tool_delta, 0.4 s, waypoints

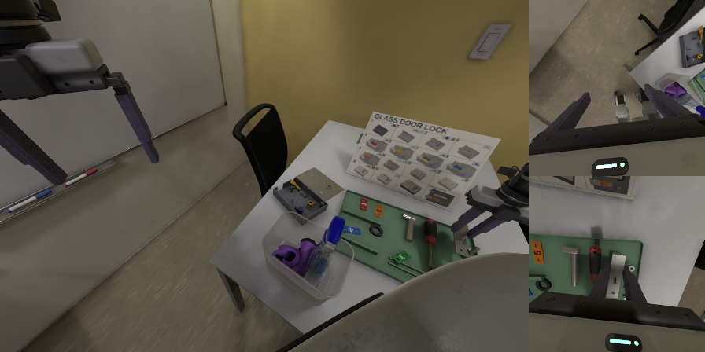R 649 525 301, 1 100 1, 82 0 -57, 29. L -266 190 233, 0 100 0, 92 0 39, 128. Base. Head -23 43. Camera 597, 0 68 73, 100 0 0

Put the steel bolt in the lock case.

R487446467501499487491 L500500500500500500500 B500500500
